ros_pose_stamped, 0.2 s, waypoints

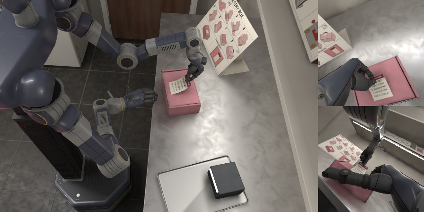R 398 52 103, 71 21 -67, 64 19 74, 64, tips 117 0 60, 21 80 125, 4 79 124, -12 74 117, -24 64 102. L 589 138 134, -47 -23 -85, -82 -23 52, 0, tips 16 -43 124, 17 -53 126, 6 -45 63, -10 -43 56, -22 -42 51. Base. Camera 373 -672 1130, 5 55 -83, 100 -6 2
right_pose: {position: {x: 0.3981, y: 0.0522, z: 0.1031}, orientation: {x: 0.548, y: 0.731, z: 0.327, w: 0.241}}
right_gripper: {position: 0.0641}
right_thumb: {thumb_x: 0.1168, thumb_y: 0.0005, thumb_z: 0.0597}
right_index: {index_x: 0.0213, index_y: 0.0801, index_z: 0.1254}
right_middle: {middle_x: 0.0042, middle_y: 0.0791, middle_z: 0.1242}
right_ring: {ring_x: -0.0121, ring_y: 0.0737, ring_z: 0.1172}
right_little: {little_x: -0.0242, little_y: 0.0635, little_z: 0.1024}
left_pose: {position: {x: 0.5885, y: 0.1385, z: 0.1344}, orientation: {x: 0.775, y: -0.571, z: -0.128, w: 0.241}}
left_gripper: {position: 0.0000}
left_thumb: {thumb_x: 0.0159, thumb_y: -0.0425, thumb_z: 0.1241}
left_index: {index_x: 0.0174, index_y: -0.0529, index_z: 0.1256}
left_middle: {middle_x: 0.0063, middle_y: -0.0447, middle_z: 0.0631}
left_ring: {ring_x: -0.0100, ring_y: -0.0429, ring_z: 0.0557}
left_little: {little_x: -0.0219, little_y: -0.0417, little_z: 0.0509}
base: {forward: 0.0000, left: 0.0000, turn_left: 0.000}

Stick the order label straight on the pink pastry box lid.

right_pose: {position: {x: 0.3981, y: 0.0524, z: 0.1031}, orientation: {x: 0.548, y: 0.731, z: 0.327, w: 0.241}}
right_gripper: {position: 0.0584}
right_thumb: {thumb_x: 0.1218, thumb_y: 0.0075, thumb_z: 0.0447}
right_index: {index_x: 0.0212, index_y: 0.0797, index_z: 0.1254}
right_middle: {middle_x: 0.0043, middle_y: 0.0800, middle_z: 0.1253}
right_ring: {ring_x: -0.0121, ring_y: 0.0777, ring_z: 0.1202}
right_little: {little_x: -0.0252, little_y: 0.0675, little_z: 0.1044}
left_pose: {position: {x: 0.5941, y: 0.1390, z: 0.1207}, orientation: {x: 0.774, y: -0.569, z: -0.133, w: 0.242}}
left_thumb: {thumb_x: 0.0184, thumb_y: -0.0536, thumb_z: 0.1201}
left_index: {index_x: 0.0184, index_y: -0.0428, index_z: 0.1213}
left_middle: {middle_x: 0.0063, middle_y: -0.0447, middle_z: 0.0630}
left_ring: {ring_x: -0.0101, ring_y: -0.0432, ring_z: 0.0555}
left_little: {little_x: -0.0212, little_y: -0.0409, little_z: 0.0515}
base: {forward: -0.0001, left: 0.0001, turn_left: 0.000}
